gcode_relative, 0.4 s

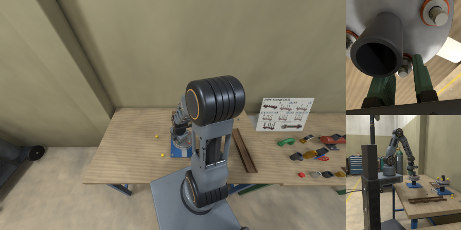R 345 -24 972, 0 1 -100, -96 -28 0, 25. Base. Head -21 48. Camera 14 138 1610, 63 -24 -74, -36 -93 0

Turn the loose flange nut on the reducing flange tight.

G91 G1 X-0.3 Y-0.2 Z0.7 A-0.2 B-0.2 C46.1 S25.2
